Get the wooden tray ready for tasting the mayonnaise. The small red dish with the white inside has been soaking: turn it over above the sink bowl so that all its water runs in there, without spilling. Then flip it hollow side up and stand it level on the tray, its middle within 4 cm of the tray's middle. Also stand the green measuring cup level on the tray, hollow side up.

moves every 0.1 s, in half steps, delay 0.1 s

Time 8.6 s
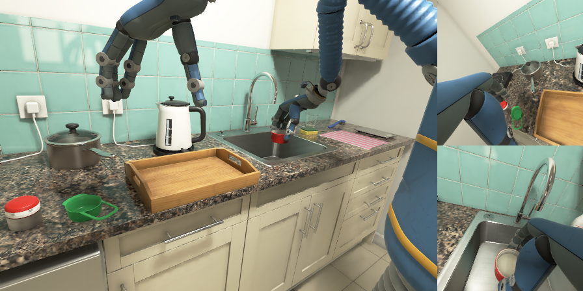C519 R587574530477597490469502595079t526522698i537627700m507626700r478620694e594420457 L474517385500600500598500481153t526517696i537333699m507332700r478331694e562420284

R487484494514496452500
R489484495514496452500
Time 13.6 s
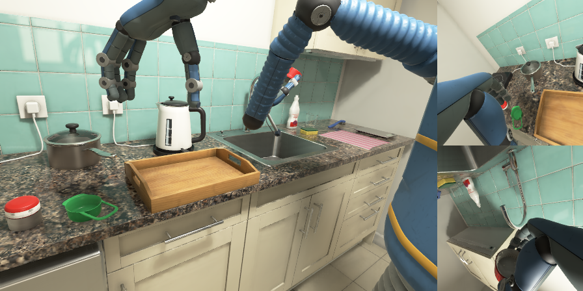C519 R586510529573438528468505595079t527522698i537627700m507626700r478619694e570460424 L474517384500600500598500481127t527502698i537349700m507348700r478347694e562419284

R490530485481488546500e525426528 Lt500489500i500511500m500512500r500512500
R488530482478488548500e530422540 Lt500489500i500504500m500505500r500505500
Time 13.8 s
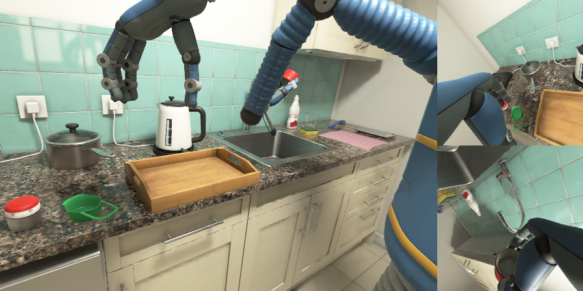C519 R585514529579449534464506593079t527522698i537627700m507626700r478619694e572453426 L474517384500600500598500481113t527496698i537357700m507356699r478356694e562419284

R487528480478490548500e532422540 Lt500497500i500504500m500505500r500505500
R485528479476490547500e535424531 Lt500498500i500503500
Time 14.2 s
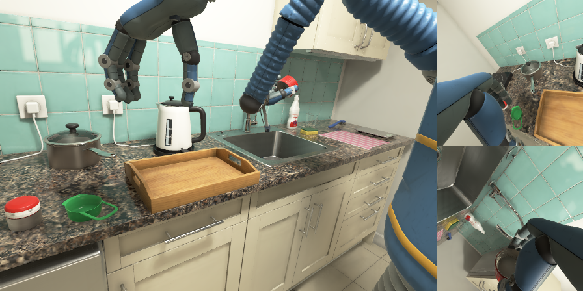C519 R583521527586476545456508589079t527522698i537627700m507626700r478619694e578438430 L474517384500600500598500481100t527489698i537363700m507362700r478362694e562419284

R479528471475490545500 Lt500499500i500501500m500501500
R477526471473490544500 L501494496t500493500i500505500m500504500
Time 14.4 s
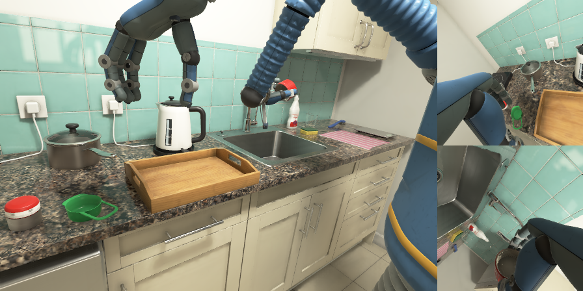C519 R581524525587490549452509587079t527522698i537627700m507626700r478619694e582432431 L474517384500600500598500481094t527484698i537365700m507363700r478362694e562419284

R474526468473490544500 L496486486501494502500t499503500i500498500m499500500
R471526465471490544500 L486482477503486503500m500499500
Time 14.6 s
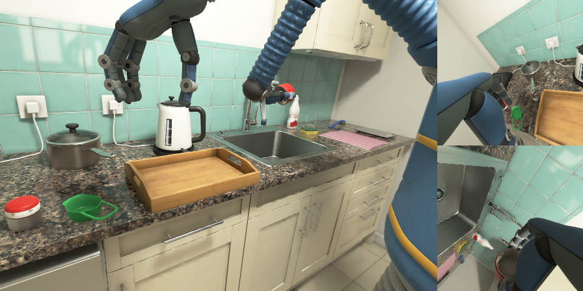C519 R579528523585504552448509585079t527522698i537627700m507626700r478619694e585426431 L474517384500600500598500481091t527483698i537366700m507365700r478362694e562419284

R466526459471490544500e545442523 L461494470505472505500
R461526454471490544500e546444528 L436518469507462506500
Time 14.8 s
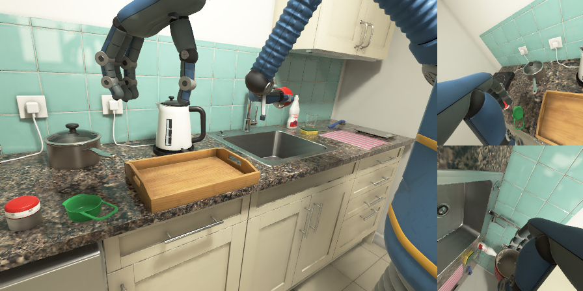C519 R576531521582518554444509582079t527522698i537627700m507626700r478619694e590420431 L473516383499600501599501485096t526486698i537364700m507364700r478362694e563419284

R456526450469490543500 L415546476509454507500
R449528446469490543500 L407564484510450507500
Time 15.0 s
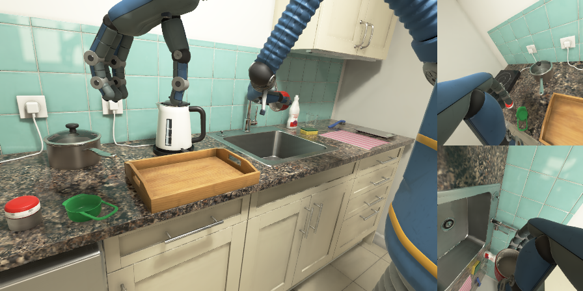C519 R573534517578532554440509580079t527522698i537627700m507626700r478619694e594415433 L468517380498600503600502496097t526486698i537363700m507363700r478362694e563419286

R442526440468490541500e541460509 L407574490510448509500
R439522435468490541500 L412578494509448511500
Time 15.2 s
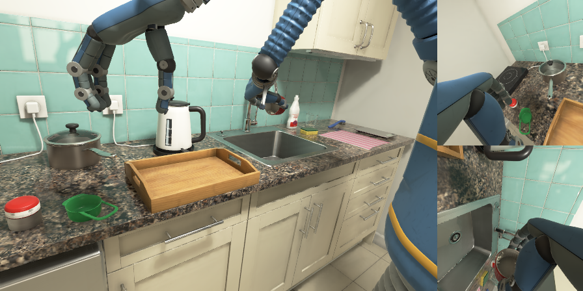C519 R568538513571545553437509577079t527522698i537627700m507626700r478619694e598410434 L460523379497600505599503510097t526486698i537363700m507363700r478362694e560422291

R437518430466490540500 L416580495507448512500
R433516427466490540500 L420584496507448512500
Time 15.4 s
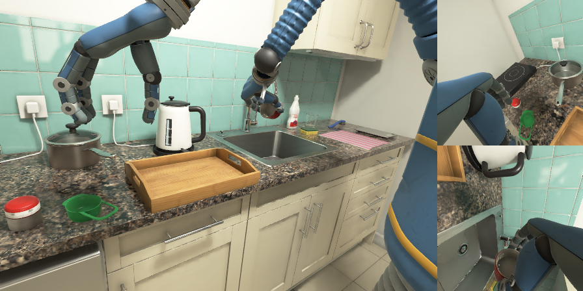C519 R563541508564557551433509574079t527522698i537627700m507626700r478619694e602406434 L452529379494600507597504524097t526486698i537363700m507363700r478362694e557427297

R430516424464490538500e532476540 L426590498509448513500
R424516422464490538500e527482545 L432598499509450513500
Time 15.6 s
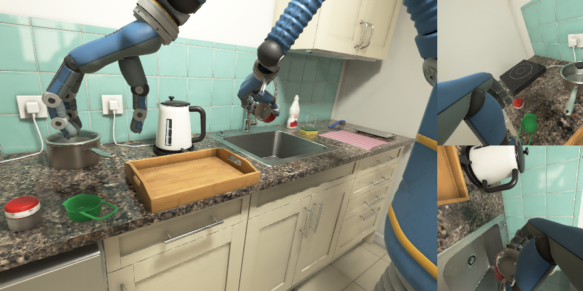C519 R557543502556569547430508571079t527522698i537627700m507626700r478619694e606403435 L445536379492599508592505538097t526486698i537363700m507363700r478362694e554433304

R419512419462488537500e524486548 L440606498509450513500
R414512415462488537500e518492547 L451610498509450513500
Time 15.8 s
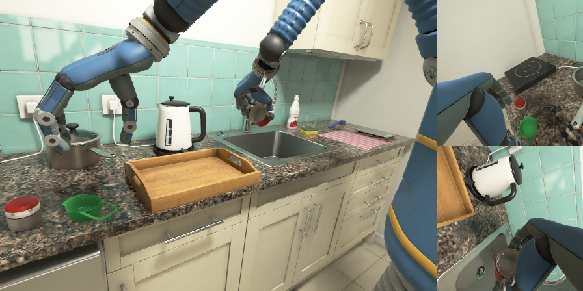C519 R550546495547578541427508568079t527522698i537627700m507626700r478619694e610400438 L439544379488599509586506551097t526486698i537363700m507363700r478362694e552441311

R410508412462488537500e512498545 L466612497507450512500
R407506409461490537500e504504545 L478608498507452512500
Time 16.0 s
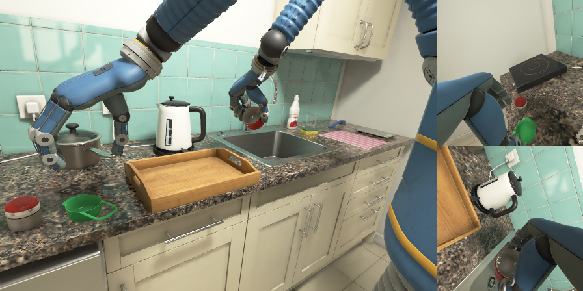C519 R542547488537586534424507565079t527522698i537627700m507626700r478619694e612398441 L435553379485598509577506563097t526486698i537363700m507363700r478362694e550451318

R404506406461490537500e496510545 L488594499505458512500
R401504403461488535500e488516542 L496574499506468510500
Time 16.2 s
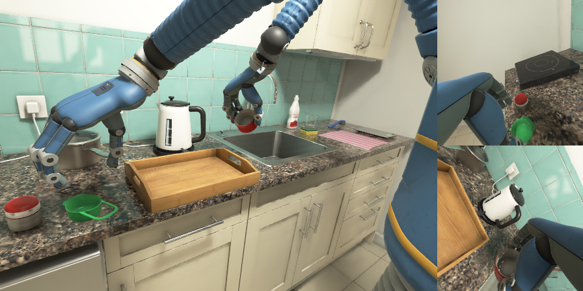C519 R534549481528593526422506562079t527522698i537627700m507626700r478619694e614398443 L432562379482598509568506573097t526486698i537363700m507363700r478362694e549460325

R399506403461488535500 L502544499
R399508403462488533500 L505520495501492504500
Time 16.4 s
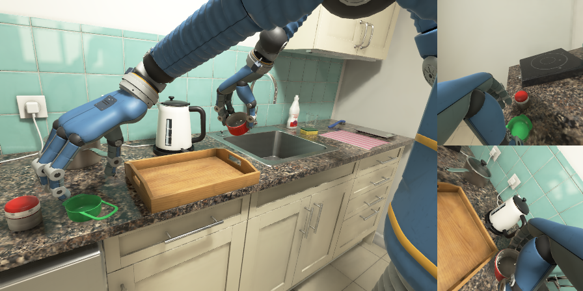C519 R526550473518597517419505558079t527522698i537627700m507626700r478619694e615398446 L432568379479597508561506579097t526486698i537363700m507363700r478362694e549469330

R399512403460488532500e460538532
R399516403460488530500e452548545 L505498497499500502500
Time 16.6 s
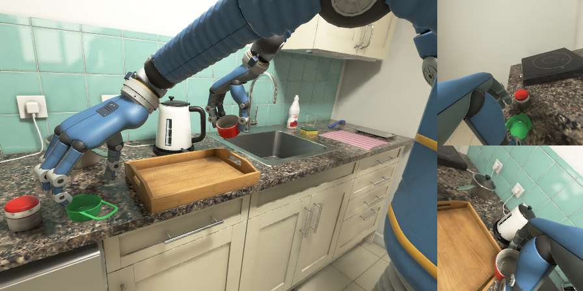C519 R517551465510599507417504555079t527522698i537627700m507626700r478619694e614399448 L431569379477597508559507580097t526486698i537363700m507363700r478362694e549471331

R398520407460488530500e446560558
R399528407463490529500e440576581
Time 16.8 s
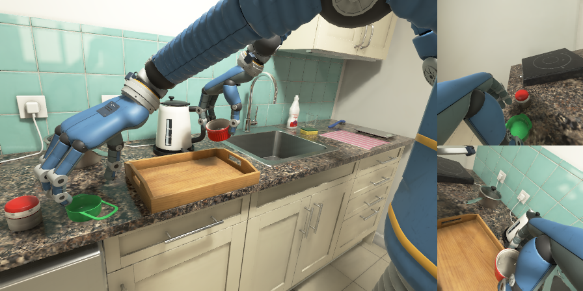C519 R508552456502600496414504552079t527522698i537627700m507626700r478619694e611401450 L432569379477597508559507580097t526486698i537363700m507363700r478362694e549471332

R401534410463490527500e437596605
R408538414466490524500e438614624
